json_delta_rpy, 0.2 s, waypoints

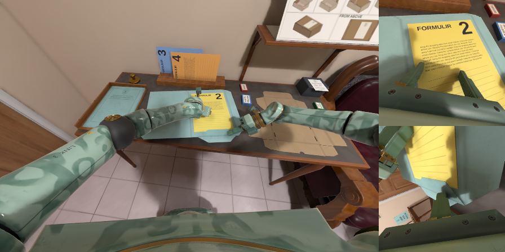R 475 -225 44, -2 75 -67, 8 -66 -75, 0. L 637 -101 44, 61 -30 -73, -44 -90 0, 81. Base. Head -3 54. Camera 149 -4 573, 58 -3 -81, -5 -100 0

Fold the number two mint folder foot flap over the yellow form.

{"right": {"position": {"x": 0.2, "y": -0.1, "z": -16.3}, "rotation": {"roll": -0.3, "pitch": 0.0, "yaw": -0.1}}, "left": {"position": {"x": -0.7, "y": 0.0, "z": -7.3}, "rotation": {"roll": -0.4, "pitch": 0.8, "yaw": 0.2}}, "base": {"forward": -0.3, "left": 0.0, "turn_left": 0.0}, "head": {"pan": -0.2, "tilt": -0.1}}
